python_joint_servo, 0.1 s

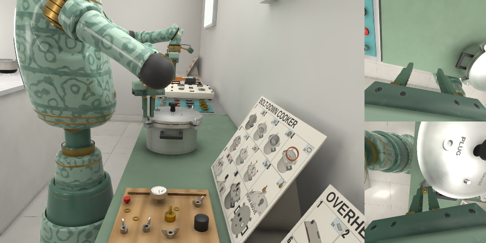R joints 62 31 -87 131 101 -120 33, 275 -90 162, 1 0 -100, 96 27 1, 14. L joints 63 64 -58 113 122 -122 -100, 411 329 254, 0 0 -100, -13 -99 0, 60. Torso joints 414. Base. Camera 242 -1114 422, 15 95 -27, 99 -14 4
right.servo_j([1.085, 0.546, -1.516, 2.295, 1.768, -2.101, 0.578])
right.gripper.move(0.014)
left.servo_j([1.104, 1.115, -1.020, 1.979, 2.121, -2.130, -1.748])
left.gripper.move(0.060)
torso.move(0.414)
base.move(0.000, 0.000, 0.000)

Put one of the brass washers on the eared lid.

right.servo_j([1.070, 0.545, -1.519, 2.287, 1.747, -2.095, 0.567])
right.gripper.move(0.000)
